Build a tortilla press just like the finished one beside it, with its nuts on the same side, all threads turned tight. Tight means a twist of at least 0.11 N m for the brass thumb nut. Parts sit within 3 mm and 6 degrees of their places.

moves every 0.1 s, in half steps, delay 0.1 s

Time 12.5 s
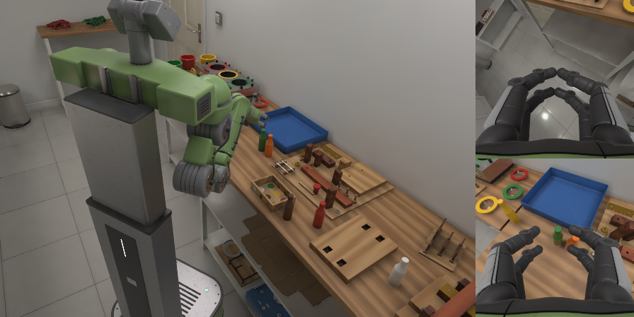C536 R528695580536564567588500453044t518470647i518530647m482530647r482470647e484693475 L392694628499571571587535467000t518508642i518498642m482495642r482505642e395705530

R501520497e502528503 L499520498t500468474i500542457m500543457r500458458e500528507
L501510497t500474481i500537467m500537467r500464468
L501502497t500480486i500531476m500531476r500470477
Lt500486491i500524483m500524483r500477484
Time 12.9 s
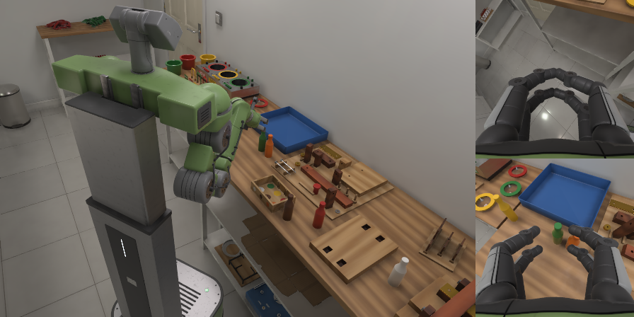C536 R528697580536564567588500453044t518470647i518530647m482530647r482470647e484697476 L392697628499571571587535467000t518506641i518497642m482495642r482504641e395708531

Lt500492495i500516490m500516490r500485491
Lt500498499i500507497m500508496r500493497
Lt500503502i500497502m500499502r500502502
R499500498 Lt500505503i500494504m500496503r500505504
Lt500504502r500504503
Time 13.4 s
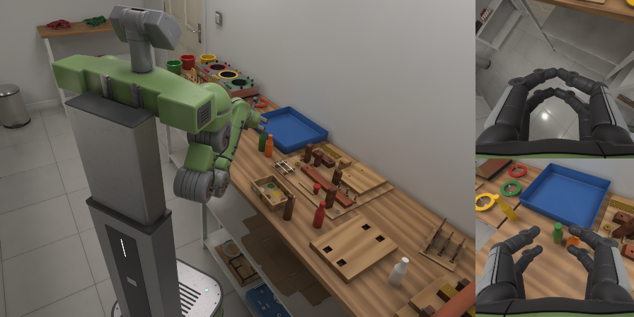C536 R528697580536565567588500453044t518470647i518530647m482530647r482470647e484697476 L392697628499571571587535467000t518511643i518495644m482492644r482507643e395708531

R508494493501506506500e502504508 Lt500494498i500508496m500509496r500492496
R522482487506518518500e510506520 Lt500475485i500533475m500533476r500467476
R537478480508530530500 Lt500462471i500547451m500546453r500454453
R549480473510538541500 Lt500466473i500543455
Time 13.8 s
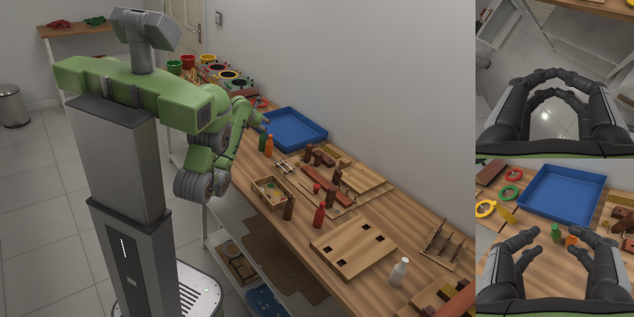C536 R533694578536567565578516440044t518470647i518530647m482530647r482470647e485697479 L392697628499571571587535467000t518507642i518498642m482496641r482504641e395709532

R554486470512544544500 Lt500472479i500537465m500538466r500462466
R556492469512548544500 Lt500478485i500532474m500532475r500468475
R558496468512550544500 Lt500484490i500525482m500525483r500475483
R558496468511552542500 Lt500490494i500517489m500517490r500483490
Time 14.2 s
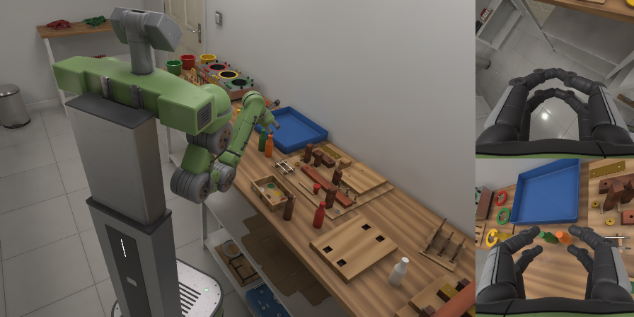C536 R544693572534573560548541422044t518470647i518530647m482530647r482470647e490695483 L392697628499571571587535467000t518507641i518497642m482495641r482505641e395709532

R557496471511552542500 Lt500497497i500509495m500509495r500491495
R557498471510552541500 Lt500503501i500500501m500501501r500499501
R558500468511552538500 Lt500506502i500494503m500495503r500505503
R556500469510554536500
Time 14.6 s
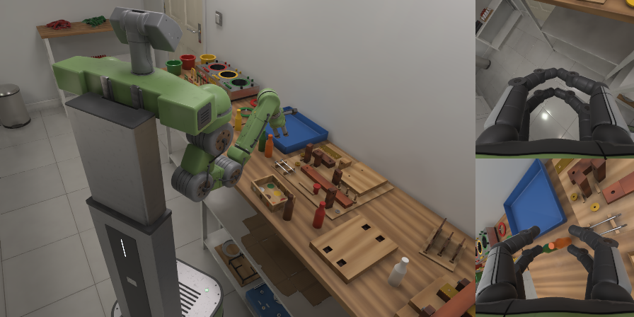C536 R557693566533578553502555417044t518470647i518530647m482530647r482470647e496692488 L392697628499571571587535467000t518511643i518496643m482493643r482507643e395709532

R556502469510554536500 Lt500494498i500507496m500508496r500492496
R556504469510556536500 Lt500475486i500533476m500533476r500467476
R559504470511556533500 Lt500462472i500546453m500547454r500454454
R557504471510556532500 Li500542456m500544456
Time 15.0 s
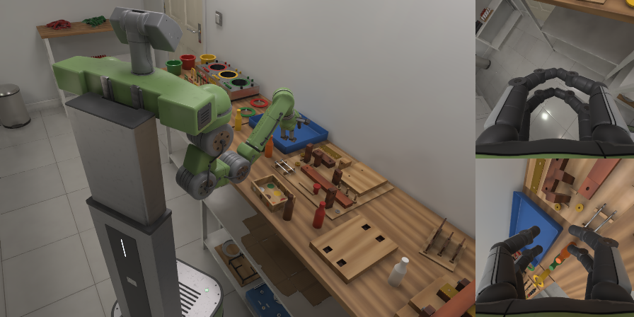C536 R569694559531583545454555430044t518470647i518530647m482530647r482470647e504689491 L392697628499571571587535467000t518507641i518498642m482495641r482504641e395709532

R556504469510558532500 Lt500472480i500537466m500538466r500462467
R556506469508560530500 Lt500479485i500532474m500532474r500469475
R554506470507560528500 Lt500484490i500525482m500525482r500475483
R554508470507560528500 Lt500490494i500517489m500517489r500483490
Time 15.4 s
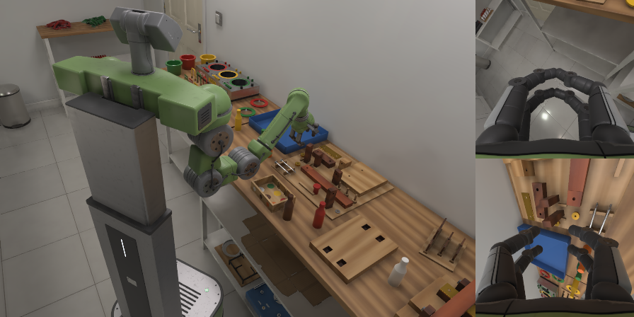C536 R581696553530588537418544462044t518470647i518530647m482530647r482470647e513686493 L392697628499571571587535467000t518507641i518498642m482495641r482505641e395709532

R557510471509560527500 Lt500497498i500508496m500510496r500491496
R557510471508560525500 Lt500503501i500500501m500501501r500500501
R556510469507562524500 Lt500506502i500494503m500496503r500505503
R556512469506562522500 Li500494503
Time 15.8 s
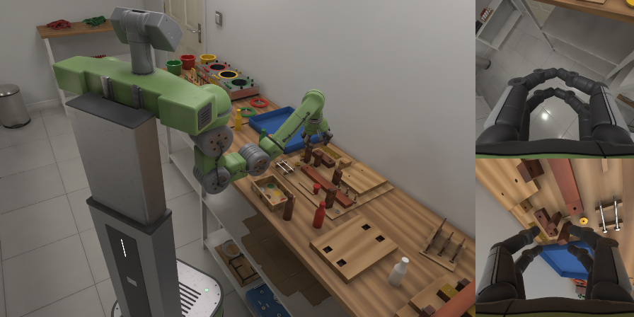C536 R594698547527592530404526506044t518470647i518530647m482530647r482470647e522683495 L392697628499571571587535467000t518511643i518496643m482493643r482507643e395709532

R554514470507562519500 Lt500494498i500507497m500508496r500492496
R554516470507564519500 Lt500475486i500533476m500532476r500468477
R555520472506564518500 Lt500462472i500547452m500545453r500455454
R557522471505564516500 Li500543455m500543456
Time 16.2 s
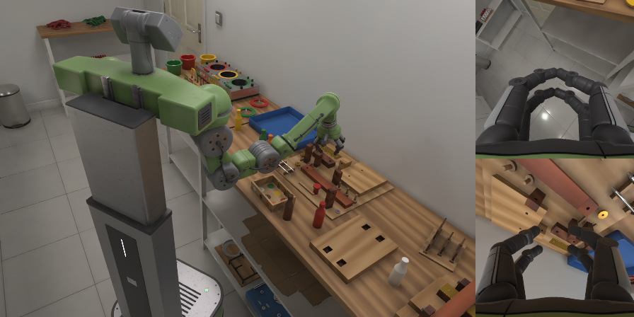C536 R606702540525594522414511551044t518470647i518530647m482530647r482470647e531681496 L392697628499571571587535467000t518507641i518498642m482495641r482504641e395709532

R554528470505564516500 Lt500473480i500538465m500537467r500463467
R553536471505562513500 Lt500479485i500532473m500531475r500470476
R542542477503550510500 Lt500485490i500526481m500524483r500476484
R526538485503532505500 Lt500491495i500518489m500517490r500483491
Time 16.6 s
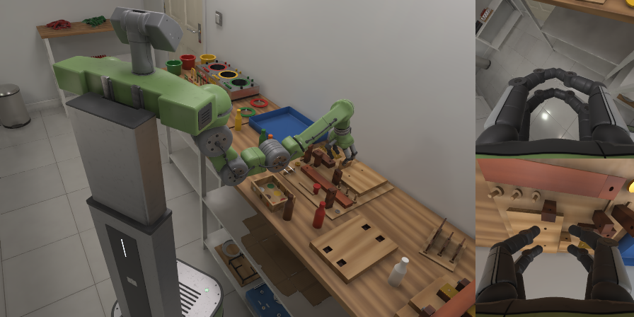C536 R617710535522597514443501582044t518470647i518530647m482530647r482470647e539681497 L392697628499571571587535467000t518506641i518497642m482495641r482504640e395709531

R509526492501516502500 Lt500497498i500509495m500510496r500491496
R501510497 Lt500503501i500500501m500501501r500500502
Lt500506502i500494503m500496503r500505503
Lt500505502i500494503r500504503
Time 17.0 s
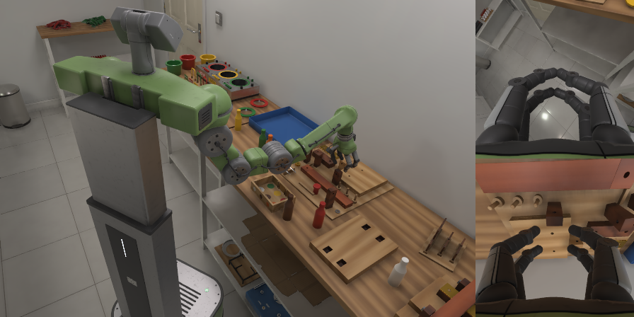C536 R619714534522597513449500586044t518470647i518530647m482530647r482470647e540682497 L392697628499571571587535467000t518511642i518496644m482493643r482507643e395709531

Lt500494498i500507496m500508496r500492496
Lt500475487i500533476m500532477r500468477
Lt500462472i500547452m500545454r500455454
Li500543455
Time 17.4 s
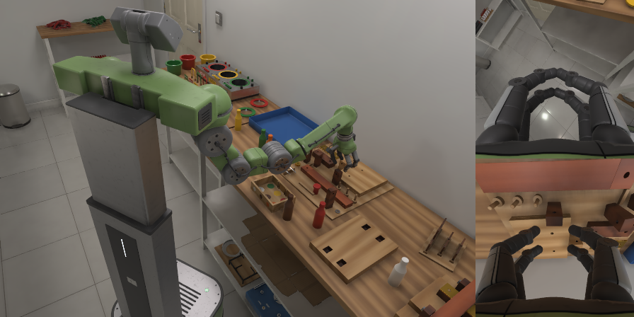C536 R619714534522597513449500586044t518470647i518530647m482530647r482470647e540682497 L392697628499571571587535467000t518506641i518497642m482496641r482504640e395709531

Re501510502 Lt500473479i500538464m500537466r500463466
Lt500479485i500532474m500531476r500470476
Lt500485490i500526481m500524483r500476483
Lt500491494i500518489m500517490r500483490
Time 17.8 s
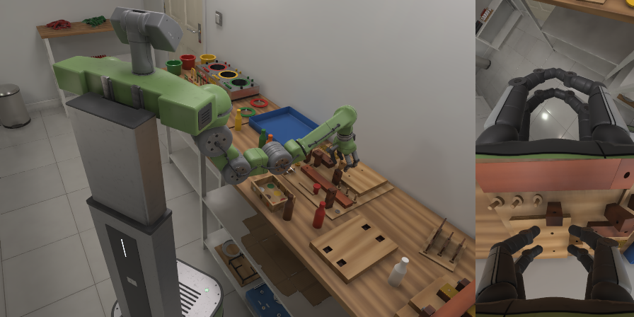C536 R619714534522597513449500586044t518470647i518530647m482530647r482470647e540683497 L392697628499571571587535467000t518508641i518498642m482495641r482505641e395709531

Lt500497498i500509495m500509496r500491496
Lt500502501i500500501m500501501r500499501
R496496500 Lt500506503i500494504m500495504r500505504
Lm500496503r500504503
R496498500 Lt500496498i500506496m500508496r500492496
Lt500475485i500532475m500533476r500467476
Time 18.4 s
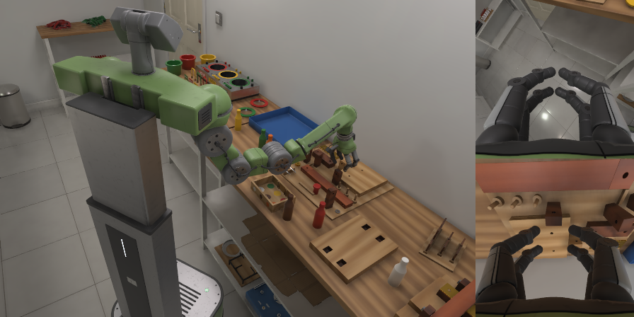C536 R619714534522597513449500586044t518470647i518530647m482530647r482470647e540683497 L392697628499571571587535467000t518510642i518497643m482494643r482506643e395709531

Lt500462471i500546451m500546453r500454453
Lt500467474i500541457m500543456r500457456
Lt500474480i500536467m500538467r500463467
Lt500480486i500530476m500531476r500469477
Lt500486491i500523484m500524484r500476484
Lt500492495i500516490m500517490r500484490
Lt500497498i500507496m500509496r500492496
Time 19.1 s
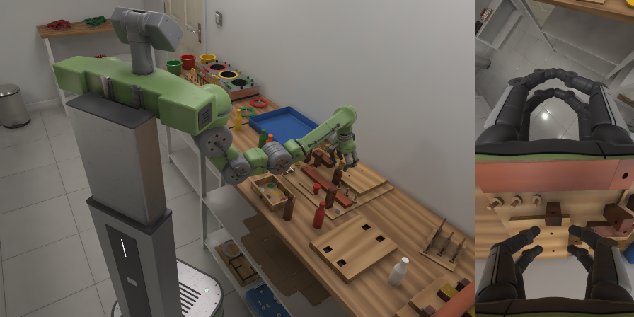C536 R619714534522597513449500586044t518470647i518530647m482530647r482470647e540683497 L392697628499571571587535467000t518509641i518497642m482494642r482506641e395709531

Lt500503502i500498502m500500501r500501501
Lt500505503i500493504m500495503r500505503
R499502498 Li500494504r500504503
R498514497500502500500 Lt500490496i500513493m500513493r500487493
R498524497502504499500 Lt500472483i500537470m500536472r500464472
R498530497 Lt500461470i500548448m500546450r500454450
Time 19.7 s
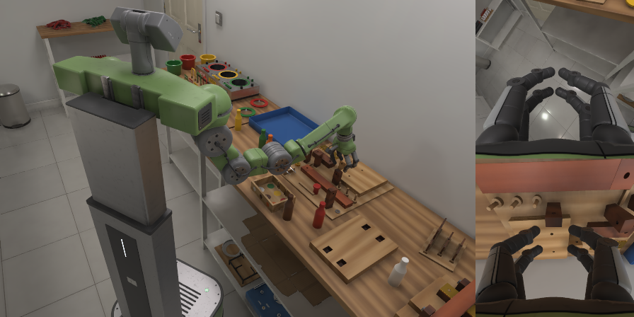C536 R619716534522597513450500587044t518470647i518530647m482530647r482470647e539685496 L392697628499571571587535467000t518508642i518497643m482494642r482506642e395709531

R498530497500502500500 Lt500468475i500542457m500541458r500458458
R499524498 Lt500474481i500537467m500535469r500464469
R497516499 Lt500480486i500531475m500529478r500471478
R497508499 Lt500486491i500524483m500523485r500477485
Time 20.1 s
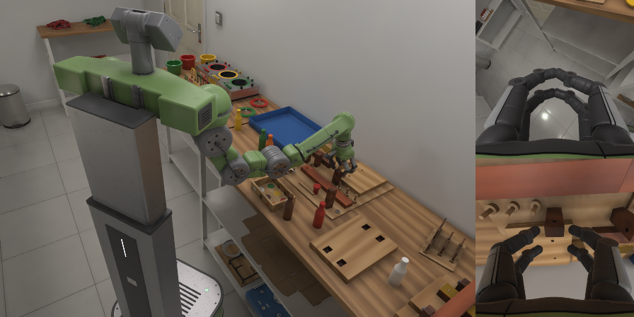C536 R619722533522597513451500587044t518470647i518530647m482530647r482470647e538688496 L392697628499571571587535467000t518506641i518497642m482496640r482505640e395709531

Lt500492495i500516490m500515492r500484492
Lt500498498i500507496m500507497r500492497
Rt500504500i500496500m500496500r500504500 Lt500504501i500498501m500499502r500501502
Rt500505500i500495500m500495500r500505500 Lt500506503i500494504m500496504r500505504
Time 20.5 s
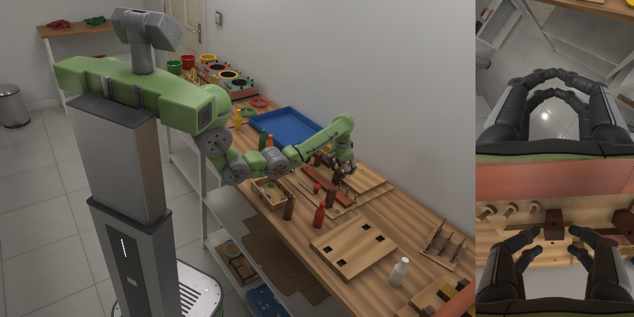C536 R619723533522597513451500587042t518471647i518529647m482529647r482471647e538688496 L392697628499571571587535467000t518509641i518497642m482494642r482506642e395709531

Rt500505500i500495500m500495500r500505500 Lr500504503
Rt500505500i500495500m500495500r500505500 Lt500491496i500513493m500513493r500487493
Rt500505500i500495500m500495500r500505500 Lt500472483i500537470m500537471r500464471
Rt500505500i500495500m500495500r500505500 Lt500461469i500548447m500546449r500454449
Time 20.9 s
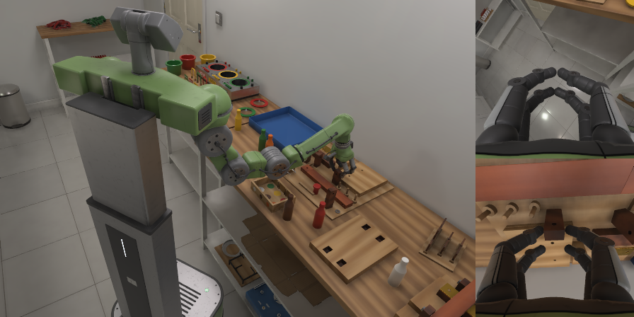C536 R619723533522597513451500587029t518478647i518523647m482523647r482477647e538688496 L392697628499571571587535467000t518508641i518498642m482495642r482505642e395709531

Rt500505500i500495500m500495500r500505500 Lt500467475i500542457m500542457r500459458
Rt500500499i500500499m500495500r500505500 Lt500474481i500537467m500536468r500465469
Rt500500499i500500499m500495500r500505500 Lt500480486i500531475m500529477r500471478
R499498498m500495500r500505500 Lt500486491i500524483m500523484r500477485
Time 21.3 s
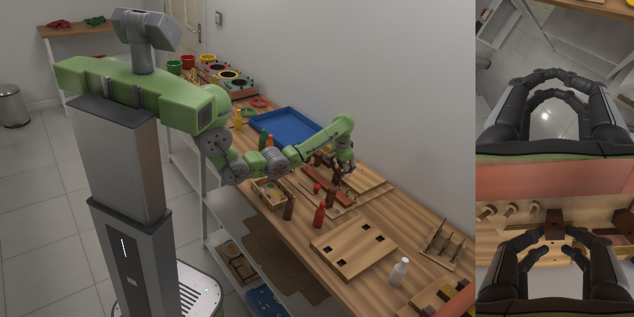C536 R619723533522597513451500587029t518478646i518523646m482516647r482484647e538688496 L392697628499571571587535467000t518507641i518497642m482495641r482504640e395709531

Rm500495500r500505500 Lt500492495i500516490m500516491r500485491
Rm500495500r500505500 Lt500498499i500507497m500508497r500493498
Ri500500501m500495500r500505500 Lt500504502i500498502m500499502r500502502
Rm500495500r500505500 Lt500506503i500494504m500495504r500505504
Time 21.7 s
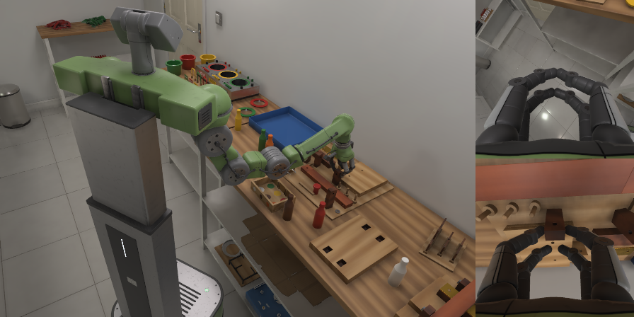C536 R619723533522597513451500587029t518478646i518523647m482511647r482489647e538688496 L392697628499571571587535467000t518509642i518497643m482494642r482506642e395709531

Rm500495500r500505500 Lt500504502
Ri500500499m500495500r500505500 Lt500490496i500513493m500513493r500487493
Rt500503499i500493498m500495498r500505498 Lt500471483i500537470m500537471r500463471
Rt500523491i500466484m500471481r500529481 Lt500461469i500547447m500547448r500454449
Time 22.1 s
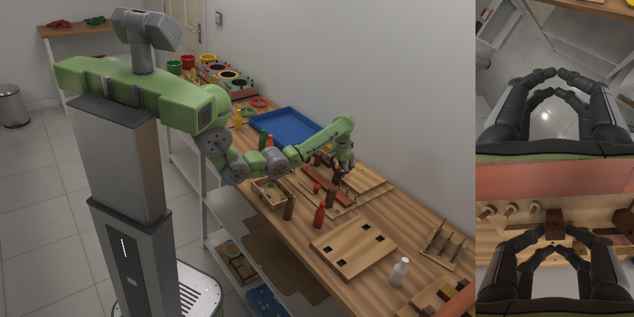C536 R619723533522597513451500587028t518479646i518523647m482507647r482493647e538688496 L392697628499571571587535467000t518508642i518498643m482495642r482505642e395709531

Rt500538478i500448464m500454458r500546458 Lt500467474i500542456m500542457r500459458
Rt500544469i500443451m500450445r500550445 Lt500474480i500537466m500536468r500465469
Ri500444452m500450447r500550447 Lt500480486i500531474m500530477r500471478
Lt500486491i500524482m500523484r500478485
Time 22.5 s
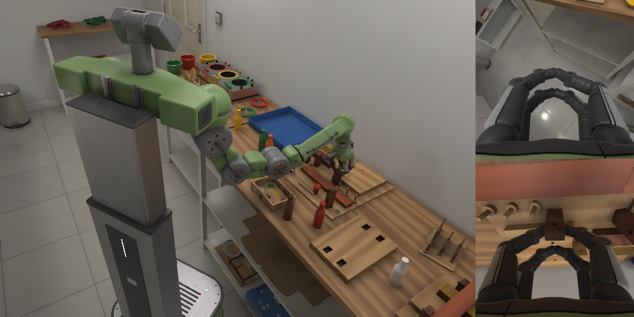C536 R619723533522597513451500587022t518482645i518520646m482504644r482496644e538688496 L392697628499571571587535467000t518506641i518497643m482495641r482504640e395709531

Rt500542471i500443452 Lt500492495i500516490m500516491r500485492
Rt500541472 Lt500498499i500507497m500508497r500493498
Lt500504502i500498502m500499502r500501502
Lt500506502i500494503m500495503r500505503
Lt500505502m500496502
